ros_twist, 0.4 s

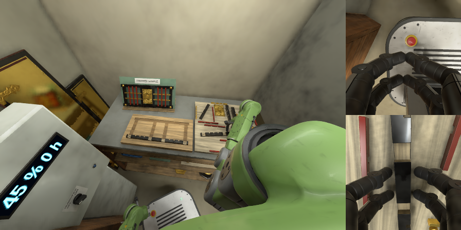R 329 -560 804, 0 0 -100, 94 -35 0, 29, tips 19 -22 147, 18 22 147, -18 22 147, -18 -22 147. L 158 157 492, 0 0 -100, 0 -100 0, 0, tips 18 9 146, 18 -4 146, -18 -7 146, -18 6 146. Base. Head -22 50. Camera 102 -31 1498, 59 -24 -77, -38 -92 0

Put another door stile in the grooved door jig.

right_twist: {linear: {x: -0.001, y: 0.001, z: -0.004}, angular: {x: 0.00, y: 0.00, z: 0.00}}
right_gripper: {position: 0.003}
right_thumb: {thumb_x: 0.000, thumb_y: 0.028, thumb_z: -0.010}
right_index: {index_x: 0.000, index_y: -0.036, index_z: -0.015}
right_middle: {middle_x: 0.000, middle_y: -0.035, middle_z: -0.013}
right_ring: {ring_x: 0.000, ring_y: 0.034, ring_z: -0.012}
left_twist: {linear: {x: 0.000, y: 0.000, z: 0.000}, angular: {x: 0.00, y: 0.00, z: 0.00}}
left_gripper: {position: 0.000}
left_thumb: {thumb_x: 0.000, thumb_y: 0.000, thumb_z: 0.000}
left_index: {index_x: 0.000, index_y: 0.000, index_z: 0.000}
left_middle: {middle_x: 0.000, middle_y: 0.000, middle_z: 0.000}
left_ring: {ring_x: 0.000, ring_y: 0.000, ring_z: 0.000}
cmd_vel: {linear: {x: 0.000, y: 0.000}, angular: {z: 0.000}}
head: {pan: 0.00, tilt: 0.00}
